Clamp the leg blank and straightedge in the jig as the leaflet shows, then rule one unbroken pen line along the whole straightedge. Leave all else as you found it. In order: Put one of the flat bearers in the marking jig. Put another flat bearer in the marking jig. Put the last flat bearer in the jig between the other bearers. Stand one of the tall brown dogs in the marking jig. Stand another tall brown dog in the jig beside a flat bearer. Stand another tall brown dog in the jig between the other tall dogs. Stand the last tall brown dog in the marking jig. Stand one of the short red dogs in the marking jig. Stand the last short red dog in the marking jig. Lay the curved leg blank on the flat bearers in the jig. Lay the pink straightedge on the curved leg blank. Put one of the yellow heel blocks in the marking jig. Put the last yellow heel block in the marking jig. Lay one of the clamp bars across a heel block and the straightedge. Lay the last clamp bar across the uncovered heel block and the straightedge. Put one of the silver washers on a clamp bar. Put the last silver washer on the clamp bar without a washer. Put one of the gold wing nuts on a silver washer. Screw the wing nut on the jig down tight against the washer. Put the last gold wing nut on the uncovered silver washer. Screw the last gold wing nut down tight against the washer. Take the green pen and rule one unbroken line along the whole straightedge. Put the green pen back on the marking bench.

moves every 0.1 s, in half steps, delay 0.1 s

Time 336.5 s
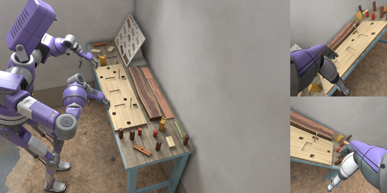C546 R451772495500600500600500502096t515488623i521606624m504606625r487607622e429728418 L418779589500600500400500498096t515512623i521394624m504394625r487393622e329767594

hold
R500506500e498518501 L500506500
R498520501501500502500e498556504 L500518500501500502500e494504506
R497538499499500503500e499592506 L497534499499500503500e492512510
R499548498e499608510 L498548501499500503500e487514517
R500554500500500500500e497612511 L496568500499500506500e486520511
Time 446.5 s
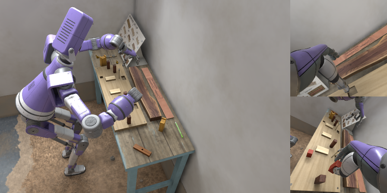C546 R496788517500600499494501600016t515531624i524562625m506562625r490543556e457746436 L488781614498600499406497466093t515507624i524399625m506399625r490460566e414769652

R437500600501490502500 L422500588
R436500598500490500500 L422500588500500500500
R437500600500492500500 L422500590
R435500601502492499500 L422500590
R435500601503492501500e553486575 L422502590500500500500
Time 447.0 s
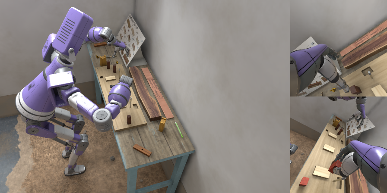C546 R480788543500600499487501599016t515531624i524562625m506562625r490543556e470745450 L468781637499600500406499466093t515507624i524399625m506399625r490460566e384765663

R436500598501492502500 L421502589501500497500
R437498600500492500500 L425500584
R435500601500490500500 L430498578
R437500600502490499500e537488611 L447498563e409400478
R437500600503492501500e528486614 L462498545e440430478
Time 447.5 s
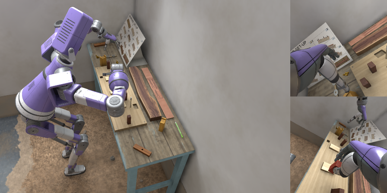C546 R463788569500600499479501598016t515531624i524562625m506562625r490543556e482742476 L450782658500600500406500466093t515507624i524399625m506399625r490460566e352742663

R437500600503492501500e518484621 L477498528
R439500599500492500500
R435500601500492500500 L498500504
R435498601502492499500
R437510597502492499500
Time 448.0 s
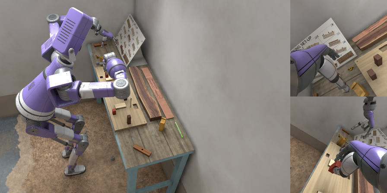C546 R447788595500600499472501596016t515531624i524562625m506562625r490543556e484739508 L446781663500600500406500466093t515507624i524399625m506399625r490460566e348737661

R442530589503492501500e477512603
R454554570501494502500
R476574541
R493572516502498499500
R499558503
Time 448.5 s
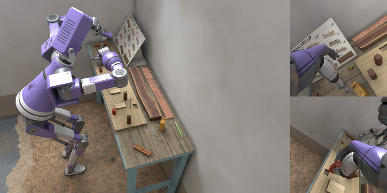C546 R436800613500600499467501594016t515531624i524562625m506562625r490543556e480746525 L446781663500600500406500466093t515507624i524399625m506399625r490460566e348737661

R500534500
hold
hold
hold
hold
R500500500
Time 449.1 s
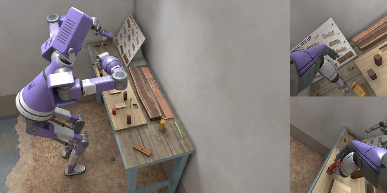C546 R436806613500600500466500594016t515531624i524562625m506562625r490543556e480749525 L446781663500600500406500466093t515507624i524399625m506399625r490460566e348737661

R500504500
R500508500500498500500
R500508500498496501500
R500508500498496501500
R501508502500496500500
R503510501500496500500
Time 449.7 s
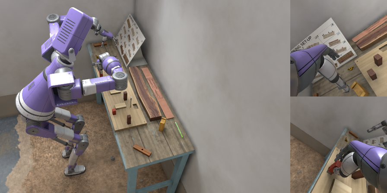C546 R436808613500600499464500593016t515531624i524562625m506562625r490543556e480751526 L446781663500600500406500466093t515507624i524399625m506399625r490460566e348737661

R500510500
R500510500
R500510500
R500512500
R500512500
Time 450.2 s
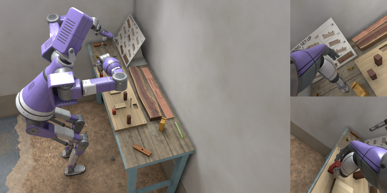C546 R436810613500600499463500593016t515531624i524562625m506562625r490543556e480752526 L446781663500600500406500466093t515507624i524399625m506399625r490460566e348737661

R500510500
R500510500
R500510500e500498500
R500512500
R500510500t501522492i497488496
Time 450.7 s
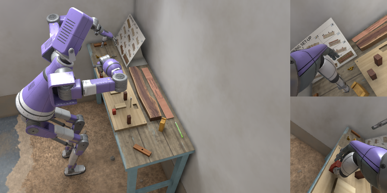C546 R436813613500600499463500593016t515531624i524562625m506562625r490543556e480753526 L446781663500600500406500466093t515507624i524399625m506399625r490460566e348737661

R500512500
R500510500
hold
hold
Rt501517495i499491498m500492497
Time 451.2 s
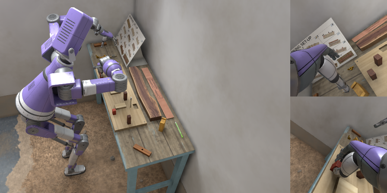C546 R436815613500600499463500593016t515531624i523562625m506562625r490543556e480754526 L446781663500600500406500466093t515507624i524399625m506399625r490460566e348737661

R500500500t500506499i500497499m500497499
Rt500499500i500501500m500501500
R500498500t500499500
R502482499t500499500i500502500m500502500
R502460499t500498500i500502500m500502500
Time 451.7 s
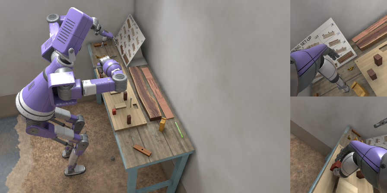C546 R436814613500600499463501593021t515528625i523564625m506564626r490543556e480754526 L446781663500600500406500466093t515507624i524399625m506399625r490460566e348737661

R502434496t500495500i500506500m500507500r500499502
R504416491500502500500t500494500i500507500m500508500r500499505 L501500497
R512400481500506500500r500497506e509436473 L511500487
R519394470500512500500r500498506e509430464 L524500474
R527400455498516501500i501501500r500499505e511434446 L541502456
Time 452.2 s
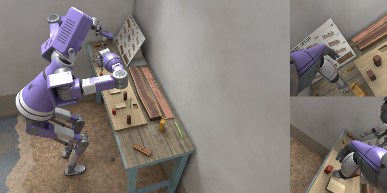C546 R438792609500600500467500594035t515522625i523572625m506572626r490540562e482740521 L448781660500600500406500466093t515507624i524399625m506399625r490460566e351741662

R535410439498520501500 L553502442
R546430422500526500500r500500502 L564502428
R553450411500530500500 L571498421501500502500
R557472402498532501500 L574498417
R559490401498534501500e496490383 L574500417
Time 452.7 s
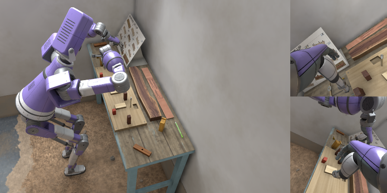C546 R450776589500600500490500599036t515522625i524572625m506572626r490540566e484731497 L464781642499600500406499466093t515507624i524399625m506399625r490460566e380765664

R559498401500534500500e488494381 L573502416e622528472
R556500400500534500500 L571500417499500503500
R558500396497534499500 L573500416
R559500398497536499500 L574500417
R559500401500534500500 L572500418
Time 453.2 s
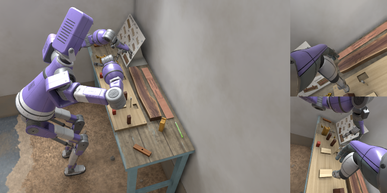C546 R465775563500600500520500598036t515522625i524572625m506572626r490540566e478733466 L482781621498600499406498465093t515507624i524399625m506399625r490460566e410770654

R560500400500534500500e444518394 L574500417
R559500398498534501500e439518404 L574502417498502501500
R559500398497536499500e435518413 L574506417
R559500398499536498500e429520419 L574512417
R559500398500534500500 L572520418500500500500
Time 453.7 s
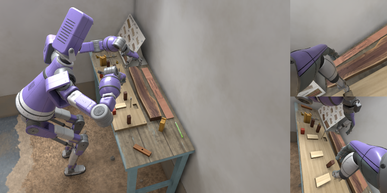C546 R479776537500600500550500587036t515522625i524572625m506572626r490540566e461738441 L501782599496600499406496466093t515507624i524399625m506399625r490460566e431769637

R559500398500534500500 L568534423
R560500400498534501500 L564546428
R559500401497534499500 L556566438e529514444
R559500401499534498500 L544578449500500500500
R558500399499536498500 L530582468
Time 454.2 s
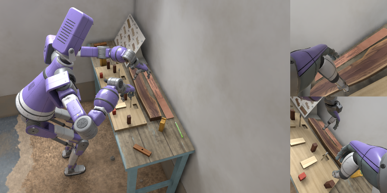C546 R495776510500600500574500568036t515522625i524572625m506572626r490540566e444744428 L516796582495600499406495466093t515507624i524399625m506399625r490460566e441772621

R559502401500536500500 L517576482
R559504401500534500500 L507560493
R559508401499534498500 L502544496
R552514409497530499500 L502520499
R543518424497526499500 L500508500
